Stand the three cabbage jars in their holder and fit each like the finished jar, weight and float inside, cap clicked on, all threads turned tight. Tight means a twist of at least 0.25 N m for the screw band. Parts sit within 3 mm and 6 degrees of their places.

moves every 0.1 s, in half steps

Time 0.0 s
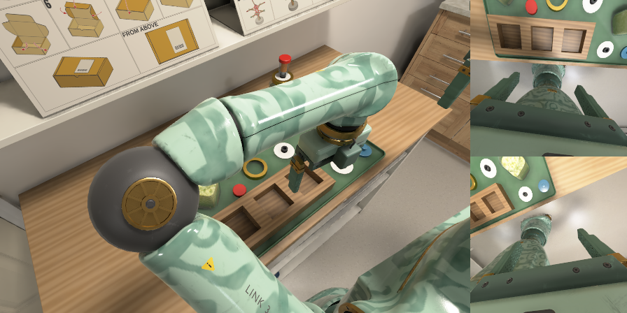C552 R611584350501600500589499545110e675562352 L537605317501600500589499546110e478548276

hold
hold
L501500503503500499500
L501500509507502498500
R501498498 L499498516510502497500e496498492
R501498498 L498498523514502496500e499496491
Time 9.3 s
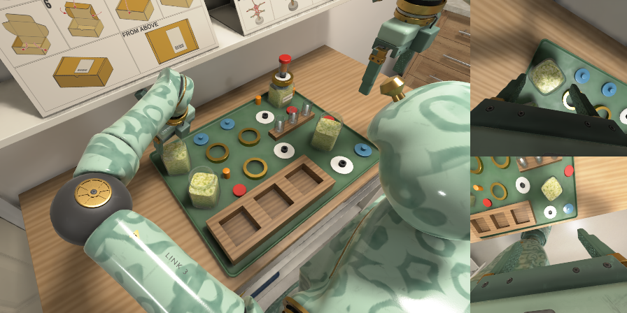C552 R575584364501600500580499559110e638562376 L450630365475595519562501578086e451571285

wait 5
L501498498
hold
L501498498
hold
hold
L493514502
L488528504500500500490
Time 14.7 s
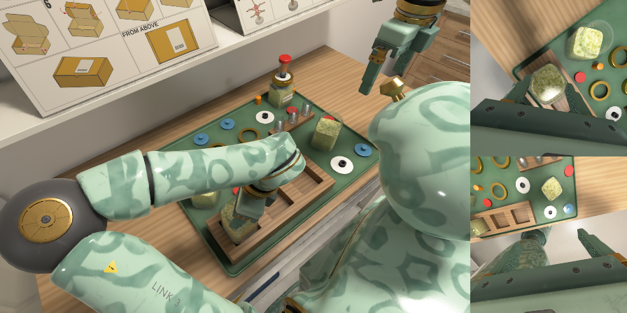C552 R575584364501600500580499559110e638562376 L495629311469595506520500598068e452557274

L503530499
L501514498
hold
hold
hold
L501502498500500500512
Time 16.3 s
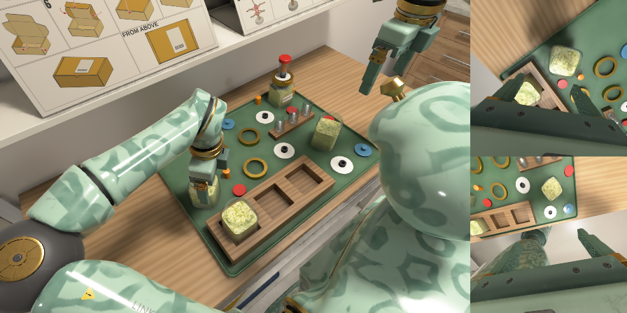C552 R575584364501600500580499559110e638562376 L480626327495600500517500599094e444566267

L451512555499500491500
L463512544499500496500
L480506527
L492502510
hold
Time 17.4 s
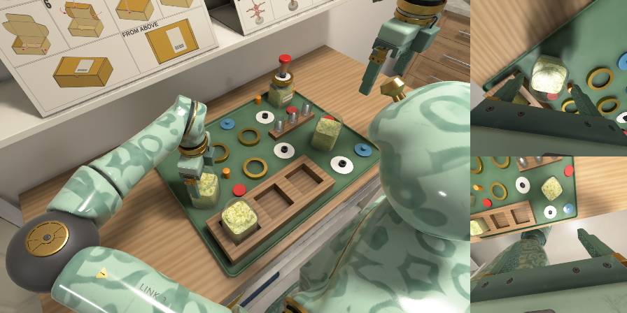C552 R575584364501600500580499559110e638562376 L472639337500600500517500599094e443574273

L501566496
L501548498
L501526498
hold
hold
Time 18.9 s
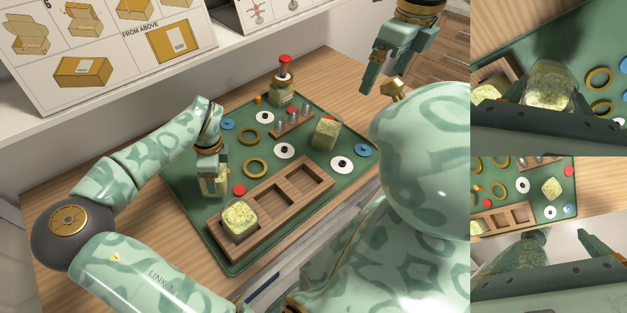C552 R575584364501600500580499559110e638562376 L481638341500600500497500600076e446574279

L562438517500466500500
L569450507502468501500
L578464495503468499500
L585486481501468498500
L586506471500468500500
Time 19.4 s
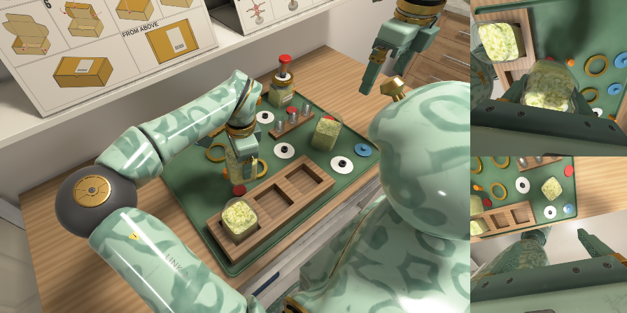C552 R575584364501600500580499559110e638562376 L500628341500600500466500594076e454569287

L583520457500468500500e519506526
L573526449501468498500e509512518
L556522447501472498500e506516515
L541516455499478497500e503512510
L522510472498488499500e502504505
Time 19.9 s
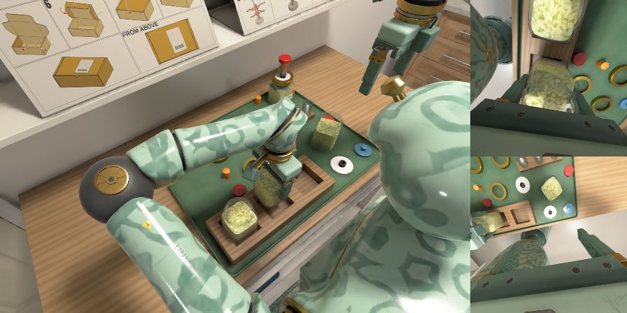C552 R575584364501600500580499559110e638562376 L518634329500600500442500582076e457572292

L510502489500494500500e499502502
hold
hold
hold
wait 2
L501510498
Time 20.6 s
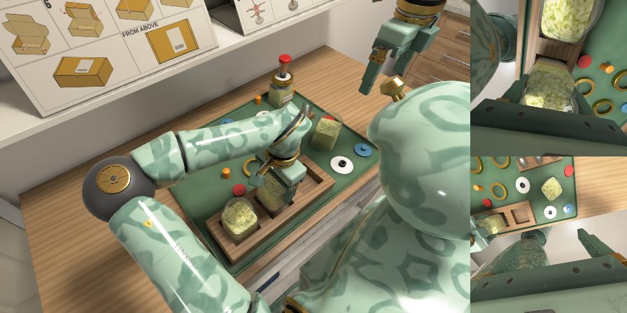C552 R575584364501600500580499559110e638562376 L519635328500600500440500580076e457573293

L502528501
L502538501500502500500
L501542498
L501536498
L501528498
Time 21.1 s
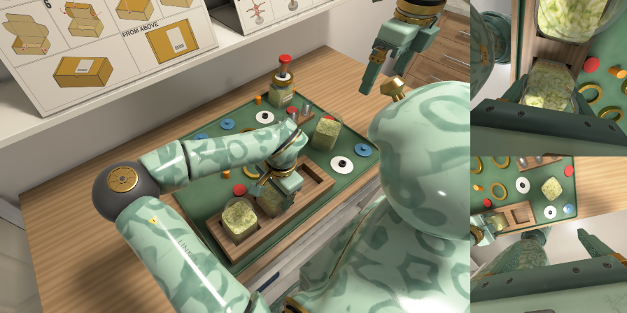C552 R575584364501600500580499559110e638562376 L519646328500600500441500581076e457579295

L501512498
L501500498
L501500498
hold
L501504498500500500512
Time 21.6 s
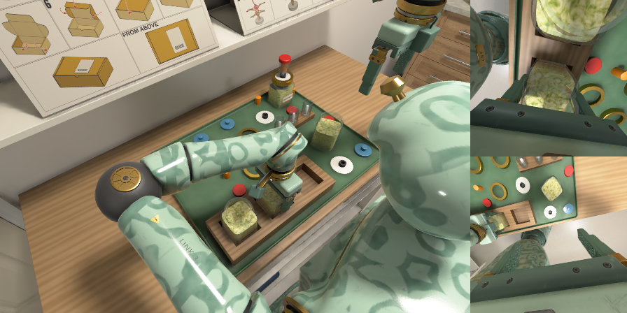C552 R575584364501600500580499559110e638562376 L519647328500600500441500581076e457579296

hold
R501498498499500502500 L501496498
L500464500
R500502500500502500500e503498497 L500430500
R497518508500516500500e509504499 L498410499
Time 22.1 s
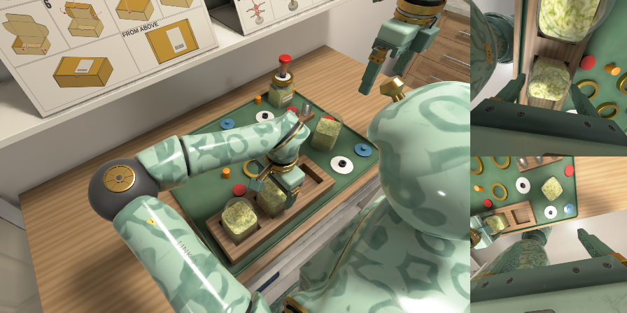C552 R575584364500600500581500559110e638562376 L519640328500600500441500581088e457575294

R494532517500530500484 L491404497
R493538527500536500500 L467412493
R491540533500536500500 L439428487500498500472
R488540534500536500500 L418450486
R488540536500536500500 L406466491
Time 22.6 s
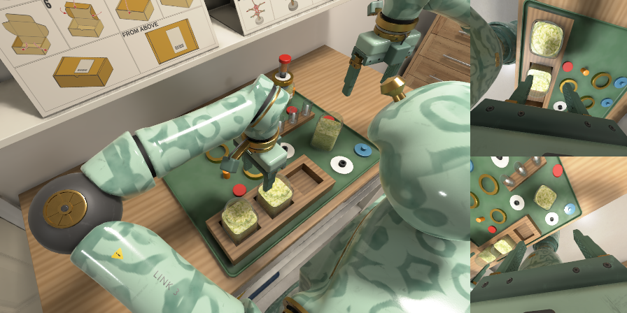C552 R573596372500600500596500528094e639568379 L505619325500600501440500580060e452564280

R489548538500536500500 L398482496
R488556540502536501500 L396494500
R488566540502536501500 L394502499
R489570538500538500500 L394504499
R491568533500538500500 L396504502499500504500
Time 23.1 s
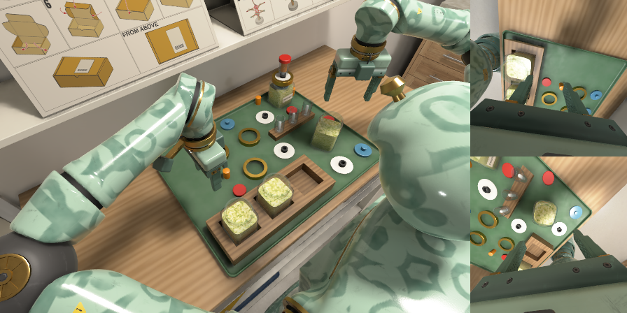C552 R569613383501600499600499493094e639577382 L477617325501600500440500580060e443566264

R493560527502536501500 L395504504
R495552520502536501500 L395502504
R495548515500536500500 L395504504
R495544513500536500500 L395506504
R496540511500532500500 L396506500
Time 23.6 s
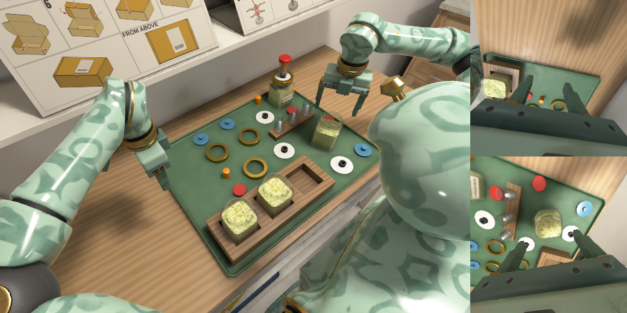C552 R568627388501600500592499460094e639584384 L449618327501600500441500580060e440568256

R498524506501520503500 L397508492
R499506502501508503500 L401510485
L414512479
L436512478499500504500
R501500498 L463508485
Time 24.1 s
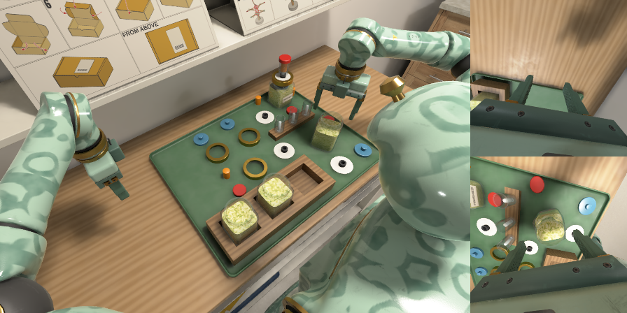C552 R568629388500600500589500454094e639586384 L428621323500600500441500580060e438571253

hold
hold
L502498501500500500500
hold
R501504498
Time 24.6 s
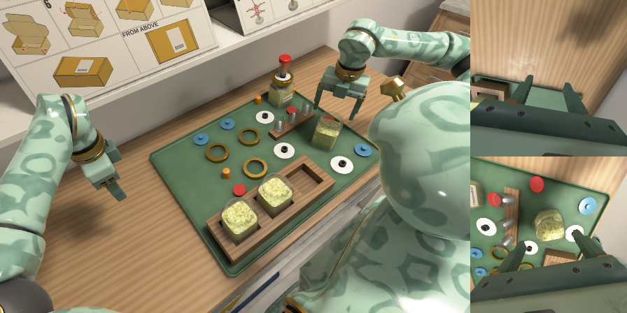C552 R568629388500600500589500454094e639586384 L426621323500600500441500580060e438571252

R504530499500498500500
R506560500
R504576499500498500500
R502578501500498500490
R502568501
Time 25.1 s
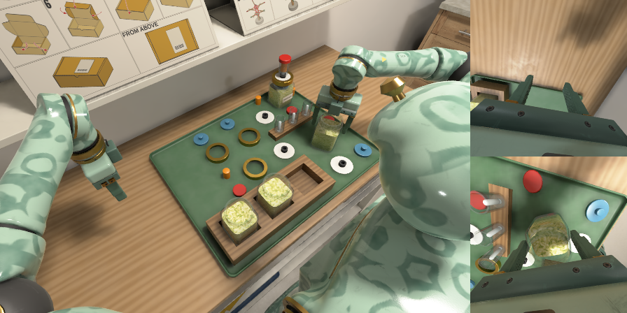C552 R568647388500600500590500456084e641593384 L427621323500600500441500580060e438571252

R501550498
R501526498
hold
hold
R500498500500500500460
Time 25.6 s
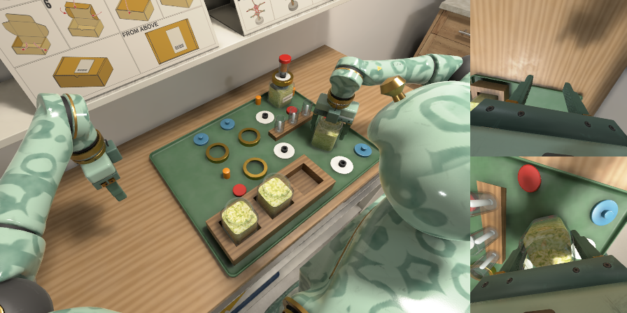C552 R569652388500600500590500456084e641596385 L427621323500600500441500580060e438571252

R500498500500500500460
R500500500500500500460
R500498500500500500490
R499494497500502500490
R486472491500506500490
R473446480500508500500
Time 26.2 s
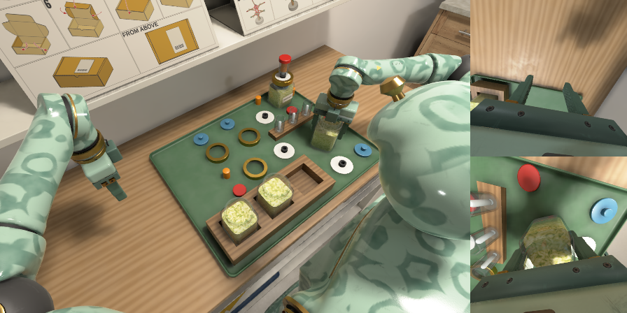C552 R568651388500600500589500455076e640595385 L427621323500600500441500580060e438571252

R460434463500514500500
R452434449500518500500
R451450434500520500500
R455468423500522500500
R458482414500524500500
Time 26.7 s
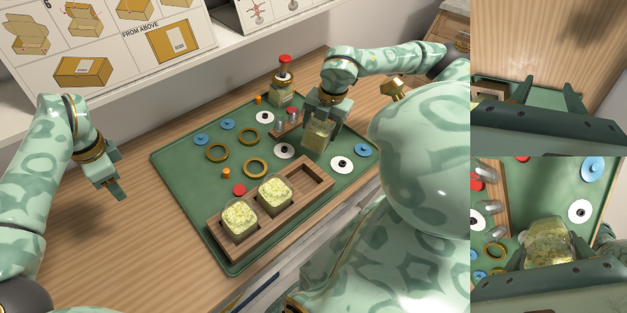C552 R555636373500600500580500439076e625589390 L427621323500600500441500580060e438571252

R461488410500526500500
R464490409500528500500
R467492412499528502500
R474500423499522502500
R482508443498514499500
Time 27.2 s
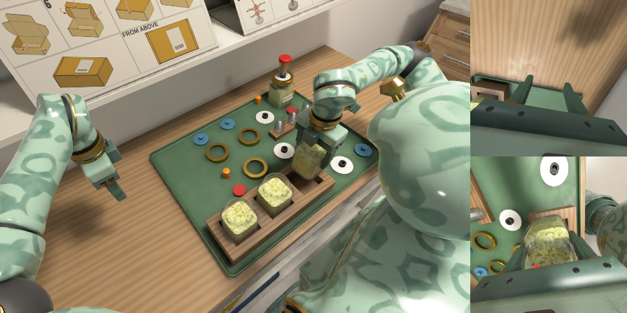C552 R545635350500600501563501422076e604590391 L426621323500600500441500580060e438571252

R490506467498508499500
R496500486
hold
hold
hold
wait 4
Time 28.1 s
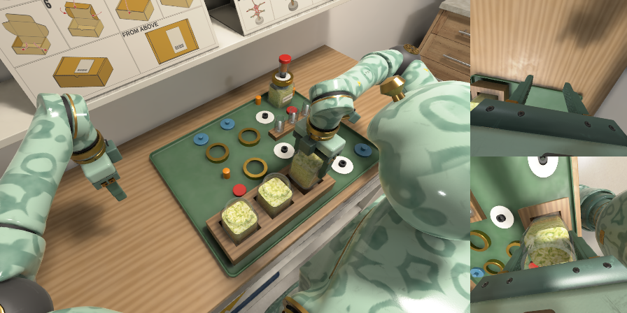C552 R544636346500600500560500420076e599591391 L427621323500600500441500580060e438571252

R503496497
hold
hold
hold
R499506496
R500518494
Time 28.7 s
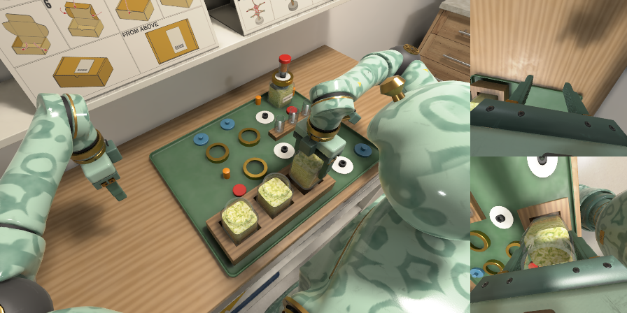C552 R544637345500600500560500420076e599592391 L427621323500600500441500580060e438571252

R502530494
R501534496
R504534495
R504530495
R504512495
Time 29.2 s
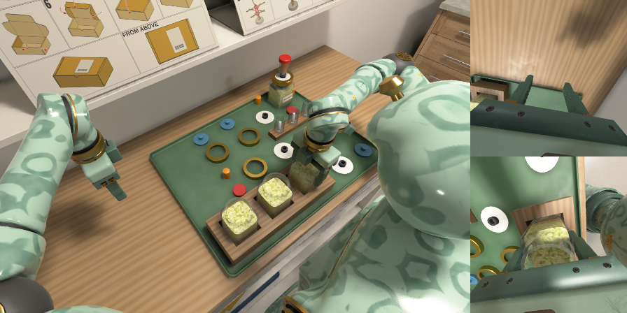C552 R544645345499600501560501420076e599597391 L426621323500600500441500580060e438571252

hold
hold
R505500493499500497512
hold
hold
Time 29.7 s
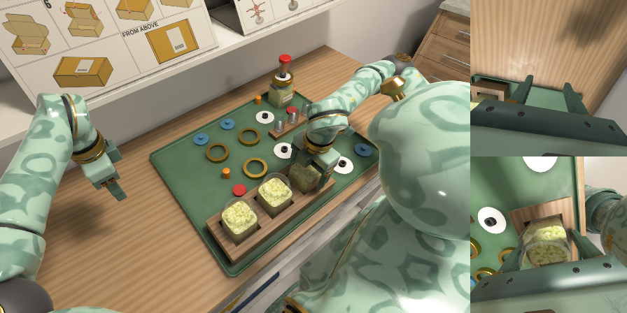C552 R544647345500600500560500420088e599597391 L427621323500600500441500580060e438571252

hold
R500494500
R500462500
R503426499
R508404503
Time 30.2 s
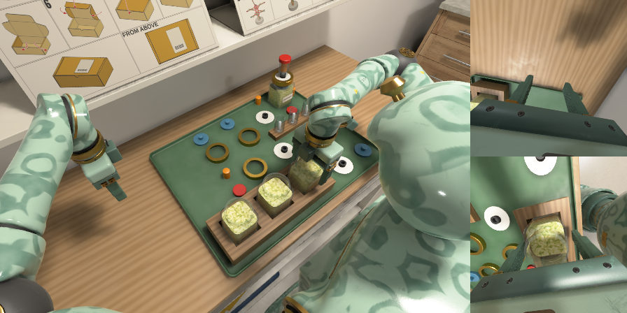C552 R544639345500600500560500420088e599592391 L427621323500600500441500580060e438571252

R520408509499500502460
R549446530500500500460
R578488550500500500466
R590516559
R590530559
